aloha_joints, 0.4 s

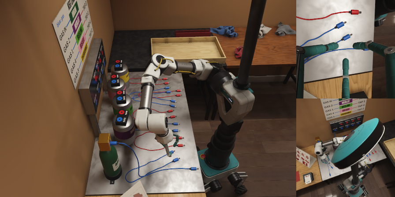R joints 121 5 -110 77 -51 91 113, 467 101 168, -27 -9 -96, -63 77 11, 37, tips 0 -25 199, 22 13 199, -22 13 199. Torso joints 241. Base. Camera 770 676 1181, -22 -67 -70, -94 33 -2
[2.113, 0.096, -1.925, 1.337, -0.894, 1.584, 1.973, 0.21, 0.000, -0.025, 0.199, 0.022, 0.013, 0.199, -0.022, 0.013, 0.199, 0.241, 0.000, 0.000, 0.000]

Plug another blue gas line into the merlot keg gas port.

[1.928, 0.070, -2.081, 1.275, -0.743, 1.499, 2.456, 0.21, 0.000, -0.025, 0.199, 0.021, 0.013, 0.199, -0.021, 0.012, 0.199, 0.241, 0.000, 0.000, 0.000]
